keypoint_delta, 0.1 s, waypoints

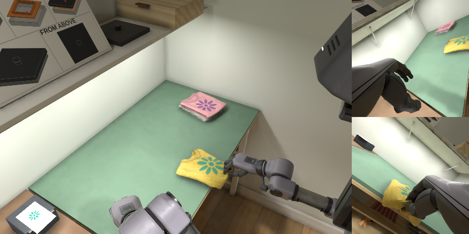R 224 889 773, -42 87 27, -74 -50 46, 0, tips 15 43 122, 21 57 126, 5 56 125, -11 50 122, -29 51 109. L -108 706 435, -7 99 16, 39 17 -90, 56, tips 15 -11 124, 24 -82 126, 5 -83 125, -14 -83 122, -36 -83 110. Base. Camera 938, 0 61 79, 100 -1 0

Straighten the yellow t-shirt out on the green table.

R503502499500502498500502498t502516493i499485494m500494498r500501500l499502500 L499500500502500501501501501t500500500i500500500m500500500r500500500l500500500 B500500500
